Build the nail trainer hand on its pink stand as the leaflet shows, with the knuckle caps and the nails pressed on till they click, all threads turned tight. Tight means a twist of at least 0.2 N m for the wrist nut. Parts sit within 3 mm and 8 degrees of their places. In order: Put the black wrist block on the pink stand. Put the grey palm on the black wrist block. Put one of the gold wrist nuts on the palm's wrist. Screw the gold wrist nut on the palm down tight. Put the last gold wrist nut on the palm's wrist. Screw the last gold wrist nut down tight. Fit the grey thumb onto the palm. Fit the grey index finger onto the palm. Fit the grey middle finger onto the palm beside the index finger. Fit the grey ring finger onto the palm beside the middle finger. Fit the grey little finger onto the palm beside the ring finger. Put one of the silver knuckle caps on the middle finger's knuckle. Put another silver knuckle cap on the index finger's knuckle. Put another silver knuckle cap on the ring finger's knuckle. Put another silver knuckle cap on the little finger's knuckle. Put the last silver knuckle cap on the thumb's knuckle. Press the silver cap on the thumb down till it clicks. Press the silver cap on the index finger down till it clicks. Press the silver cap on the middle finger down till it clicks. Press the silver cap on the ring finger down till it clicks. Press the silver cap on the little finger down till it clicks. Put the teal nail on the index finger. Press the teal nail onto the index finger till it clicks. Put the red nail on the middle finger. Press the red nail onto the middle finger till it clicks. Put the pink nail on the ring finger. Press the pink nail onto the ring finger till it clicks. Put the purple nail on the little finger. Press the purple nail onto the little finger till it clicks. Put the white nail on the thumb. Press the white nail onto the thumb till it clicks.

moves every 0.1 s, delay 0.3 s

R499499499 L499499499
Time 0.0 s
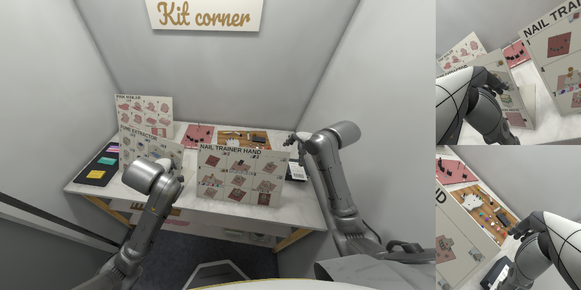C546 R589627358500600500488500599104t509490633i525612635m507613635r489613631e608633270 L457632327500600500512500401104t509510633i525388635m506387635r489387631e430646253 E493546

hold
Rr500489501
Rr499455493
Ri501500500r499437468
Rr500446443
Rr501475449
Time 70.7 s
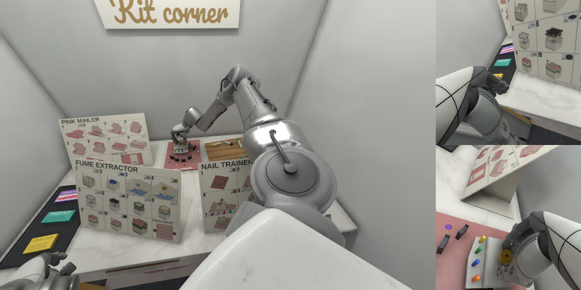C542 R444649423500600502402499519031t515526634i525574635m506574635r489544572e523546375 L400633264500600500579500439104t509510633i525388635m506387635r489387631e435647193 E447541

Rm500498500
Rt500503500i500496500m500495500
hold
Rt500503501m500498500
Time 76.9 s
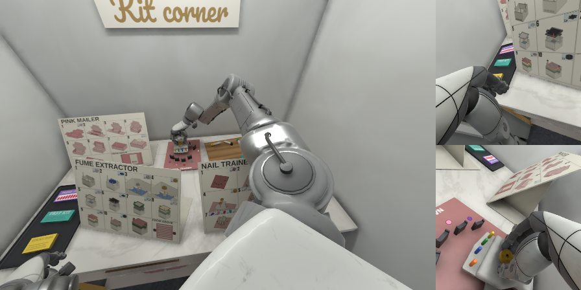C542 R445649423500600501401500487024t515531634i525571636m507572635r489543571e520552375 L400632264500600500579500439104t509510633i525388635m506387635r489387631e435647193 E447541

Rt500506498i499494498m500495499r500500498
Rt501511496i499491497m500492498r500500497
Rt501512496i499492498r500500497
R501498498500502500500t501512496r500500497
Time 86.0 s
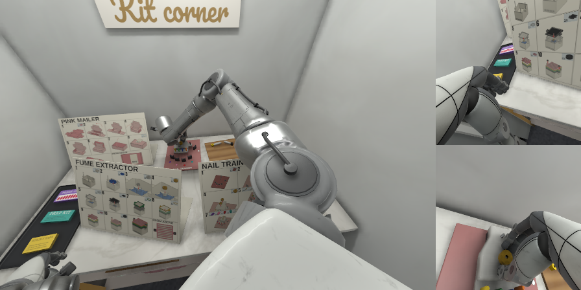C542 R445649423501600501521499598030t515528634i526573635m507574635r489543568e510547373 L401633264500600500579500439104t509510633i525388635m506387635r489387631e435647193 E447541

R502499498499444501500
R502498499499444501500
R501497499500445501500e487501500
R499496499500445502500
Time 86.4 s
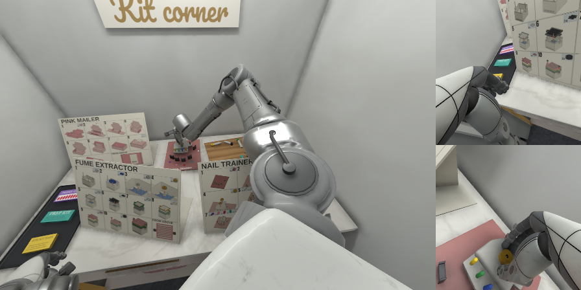C542 R445649423501600501445500584030t515528634i526574635m507574635r489543571e525545375 L400632264500600500579500439104t509510633i525388635m506387635r489387631e434647193 E447541

R501498498499447500500e480531499 Le500499499
R503499498499465500500
R504500499499486499500
R501498498
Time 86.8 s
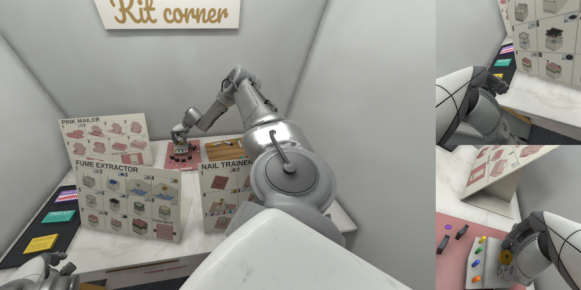C542 R445650423500600502402500519030t515528634i526574635m507574635r489544571e523546375 L400633264500600500579500439104t509510633i525388635m506387635r489387631e435647192 E447541

Rt500501500i499499500m500498500
Rt501504500i499495500m500495500
Ri500495500m500495500
Rt501504500i500495500m500499499
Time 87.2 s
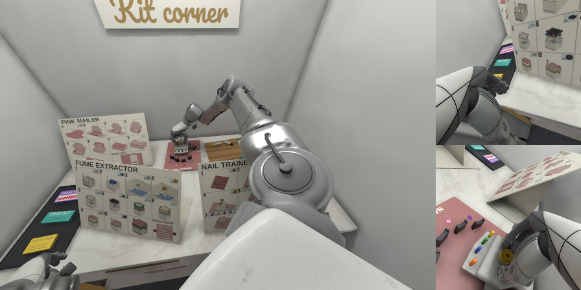C542 R445650422500600501401500487030t515528634i526574635m507574635r489544571e520552375 L400633264500600500579500439104t509510633i525388635m506387635r489387631e435647192 E447541

Rt500503500i500495500
Rt500503500i500497500
Rt500503500i500500499
Rt499500500i500497499
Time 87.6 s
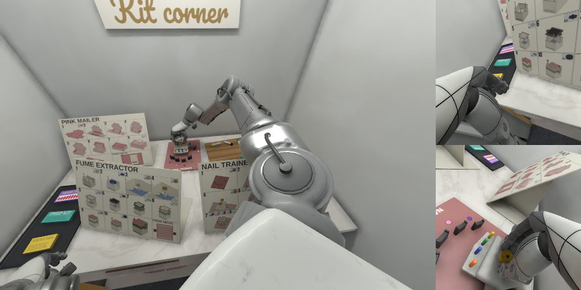C542 R445650423500600501401500487022t515531634i526569635m507571636r489544571e520552375 L401633264500600500579500439104t509510633i525388635m506387635r489387631e435647192 E447541

Rt500505499i499494499m500497499r500500499
Rt500508498i499492499m500495499r500500497
R501499498500502500500t501509498
R501499499500520500500t501509498i499493498m500495499r500500497e514496502
R500499499500541501500t501510497r500500497
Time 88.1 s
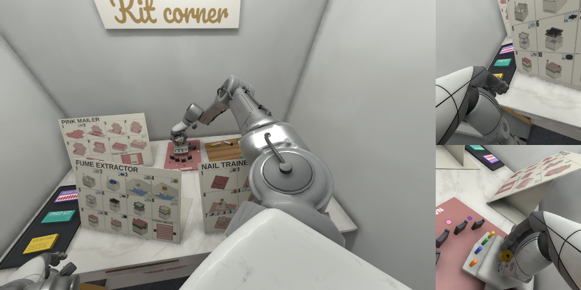C542 R445650423500600501401500487021t516533634i526568636m507572635r489544571e520552375 L401633264500600500579500439104t509510633i525388635m506387635r489387631e435647192 E447541

R500498498500552501500t501511497i498492498m500495498r500500497
R500498498500555501500t501513496m500494498r500500497
R499498499501555501500t501513496i498491497r500501497e489484498
R500498499501555500500t501513496r500501497e490499499
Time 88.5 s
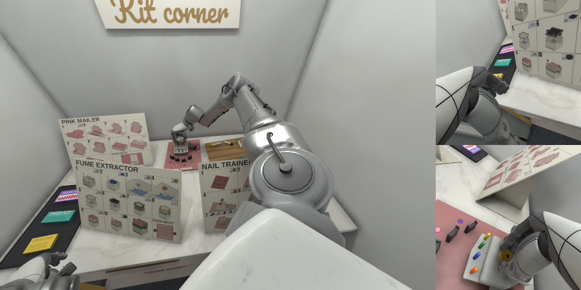C542 R445650423500600500401500516018t516534634i527567636m507570635r489544567e526549376 L401633264500600500579500439104t509510633i525388635m506387635r489387631e435647192 E447541

R501499499500555499500t501514496r500501497
R502499499500555499500t501515496i498493498r500501498
R501499499501555499500t501514496m499496498r500501498
R501499499501556498500t501514496r500501499e451511491
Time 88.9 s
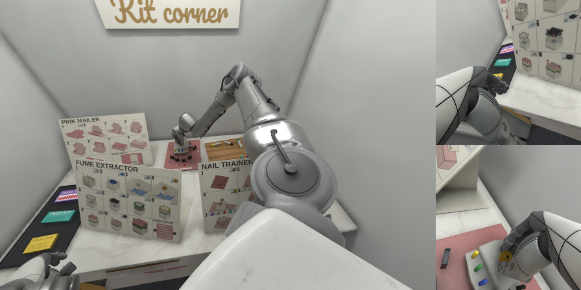C542 R445650423498600500442499582018t516533634i526565636m507569635r489544563e525543375 L400633264500600500579500439104t509510633i525388635m506387635r489387631e435647193 E447541

R501498499500556498500t501514496r500501499
R502498499500553499500t501514496e451516486
R502499498500534499500t501514496
R502498498501514498500t501514496m500497499
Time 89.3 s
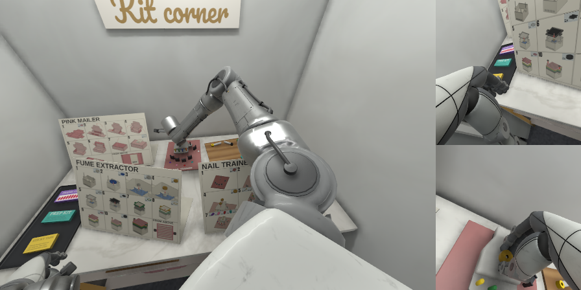C542 R445650423498600500518500598018t516533634i526566636m506569634r489546561e511547374 L401633264500600500579500439104t509510633i525388635m506387635r489387631e435647193 E447541

Rt501514495
Rt501514495
Rt501511497i499494498
Rt500504499i499498499m500499500
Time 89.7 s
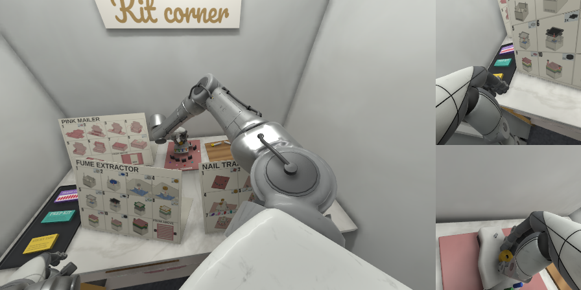C542 R445650423499600501564500577018t516533634i526566636m506569634r489546560e499551370 L401633264500600500579500439104t509510633i525388635m506387635r489387631e436647192 E447541

Rt500500501i500501500m500501500
Rt500499500
Ri500501500m500501500
Rt500500499m500502500
Rt500499500i499502500m500503500
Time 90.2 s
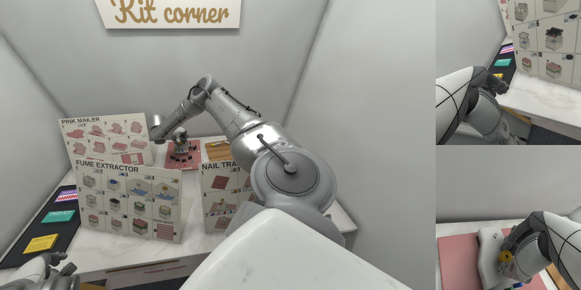C542 R445650423500600501565499576020t516532634i526567636m506569635r489546560e498551369 L401633264500600500579500439104t509510633i525388635m506387635r489387631e435647192 E447541

Rt499496499i499506499m500505500r500499503
R500499498t499496500i499508499m500504501r500499506
Rt500497500i500504500r500499506
R500498499500497500500t500500501i500501500m501500500r500499506
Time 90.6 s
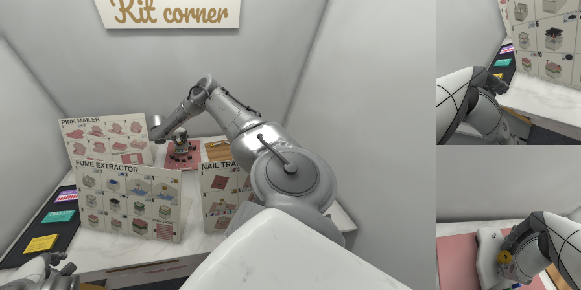C542 R445650423500600501564499577024t515530634i526569636m506571634r489546560e498551370 L401633264500600500579500439104t509510633i525388635m506387635r489387631e435647193 E447541

R500498499500480500500t500501500m501499500r500499505
R500499499500460500500i500499500r500499504
R502499498500448500500e542485511
R502499497500445501500r500499501
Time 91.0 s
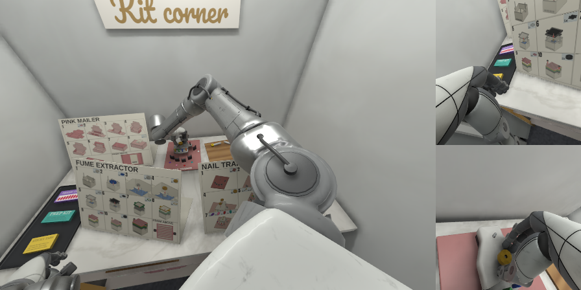C542 R445650423500600501563499578033t515526634i526575636m506575635r489545567e498551370 L401633264500600500579500439104t509510633i525388635m506387635r489387631e435647193 E447541

R501499497499444501500
R501499497499445500500e539496505
R501498498500445501500
R502499498499445501500
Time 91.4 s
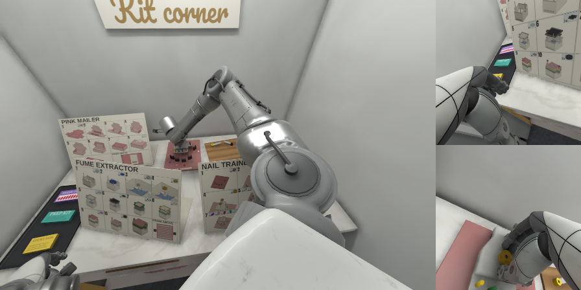C542 R445650423501600501502499600030t515527634i526574636m507574635r489544571e513545374 L401633264500600500579500439104t509510633i525388635m506387635r489387631e435647193 E447541

R503499499499444501500
R501497499499445501500
R500497499500445501500e483516500
R500497499499447501500e482534500 Le499499501
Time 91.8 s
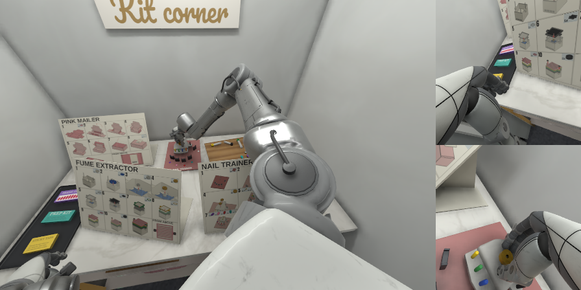C542 R445650422501600501430500571030t515527634i526574636m507574635r489543571e526545375 L400633264500600500579500439104t509510633i525388635m506387635r489387631e435647193 E447541

R504500499499465500500
R504500498499486500500
R502498497499497500500
Rt500501500i500498500m500499500
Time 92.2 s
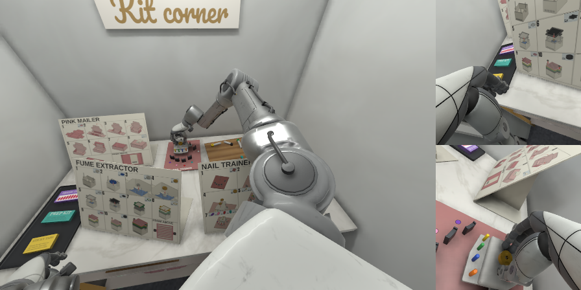C542 R445650423500600502400500500030t515527634i526574636m507574635r489543571e522550375 L400633264500600500579500439104t509510633i525388635m506387635r489387631e435647192 E447541

Rt501504500i500495500m500495500
Ri500494500
Rt501504500i500494500m499500500
Rt501503501i500494500
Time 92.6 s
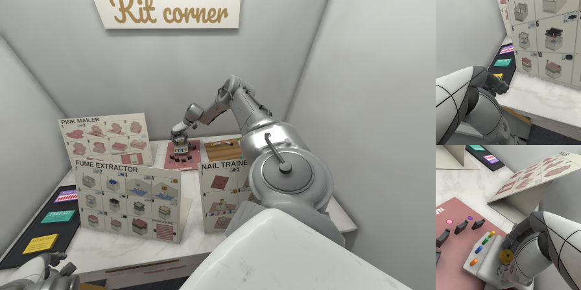C542 R446650423500600501401500487030t515528634i526574636m507574635r489543571e521553375 L400633264500600500579500439104t509510633i525388635m506387635r489387631e435647192 E447541

Rt500503501i500499500m500501500
Rt501504500
Rt501506500
Rt500503499i499496499m500499499
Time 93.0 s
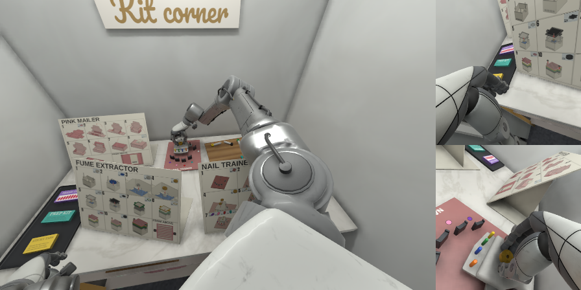C542 R446650422500600501401500487022t516532634i526568636m506573635r489543571e521553375 L401633264500600500579500439104t509510633i525388635m506387635r489387631e435647192 E447541

Rt501507498i499493498m500496499r500500499
Rt501511496i499490497m500494498r500500497
Rt501513496m499493498
R500499499500502500500t501513496r500500497
R500499499500520500500t501510497i498493498m500496498r500500497e514498501
R500499499500541500500t501510497r500500497
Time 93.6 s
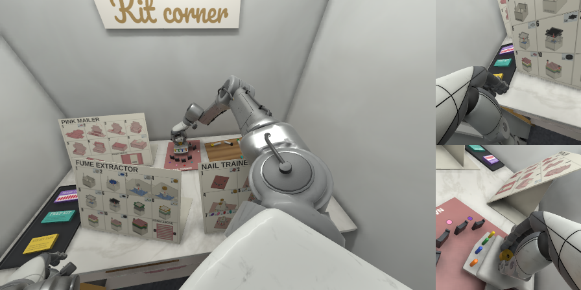C542 R446650423500600501401500487018t516535634i526567636m507572635r489543569e521553375 L400633264500600500579500439104t509510633i525388635m506387635r489387631e435647192 E447541

R500498499501552501500t501511497r500500497
R500498499501554501500t501513496i498492498m500496499r500501497
R499498500501555501500t501514496i498491498m500494499r500501497e487483498
R499498500501555500500t501515495i498491497e488499499
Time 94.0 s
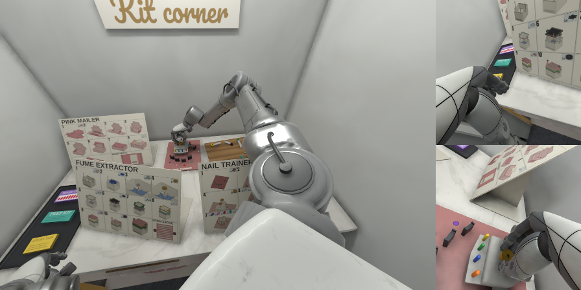C542 R445650423500600500403500526018t516535634i526567636m507572635r489543565e526550376 L400633264500600500579500439104t509510633i525388635m506387635r489387631e435647193 E447541

R500498500500555499500t501516495r500501498e484513500
R501499499500554499500t501517495m500496498 Le501500501
R502499499501555499500t501516495r500501499
R501498500501555499500t501516495r500502499e453512492
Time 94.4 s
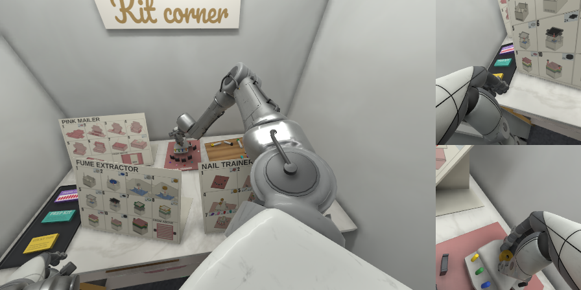C542 R445650423499600500451499587018t516534634i526566636m507570635r489544562e525544376 L400633264500600500579500439104t509510633i525388635m506387635r489387631e435647193 E447541

R501498500500555498500t501515496
R502498500500552498500t501515496e448517486
R502498499500534498500t501516495
R502498498501513499500t501516495
